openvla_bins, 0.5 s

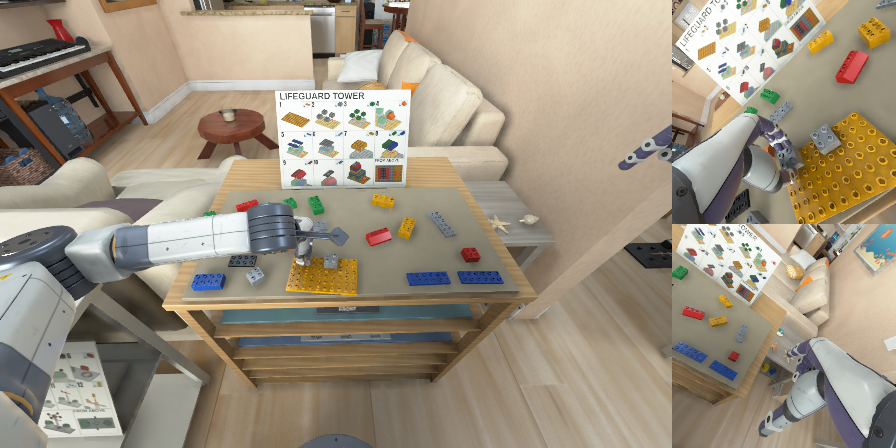R 420 -47 320, 0 71 71, 0 -71 71, 72, tips 15 -12 123, 15 105 124, 6 44 74, -10 40 66, -21 39 60. L -76 70 596, -2 69 72, -9 72 -69, 28, tips 15 -25 125, 24 -68 125, 7 -68 125, -10 -41 58, -22 -41 52. Base. Head 0 45. Camera 521, 0 -71 -71

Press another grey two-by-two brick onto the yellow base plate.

128 128 128 128 128 128 190 128 128 128 128 128 128 128 128 128 128 128 128 128 128 128 127 130 129 124 127 127 35 128 128 128 128 128 128 128 128 128 128 128 128 128 128 128 128 128 128 128 128
